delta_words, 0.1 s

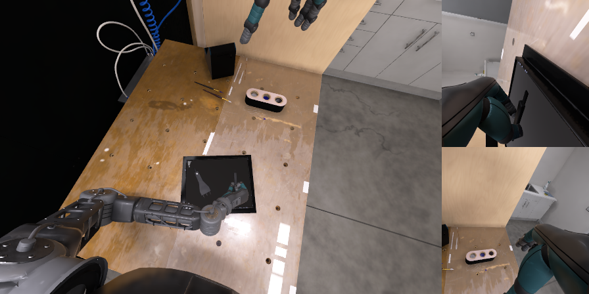R 92 200 311, -10 99 8, 83 4 55, 96, tips 15 -12 123, 21 106 124, 4 106 125, -13 107 122. L 67 736 111, -3 69 73, -100 0 -4, 2, tips 15 -34 124, 16 -57 125, 6 -45 63, -10 -43 56. Camera 758, 0 93 36, 100 0 0

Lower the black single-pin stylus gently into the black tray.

R right 0 L up 2 open 12t500513500i499484500m500501506r500503507
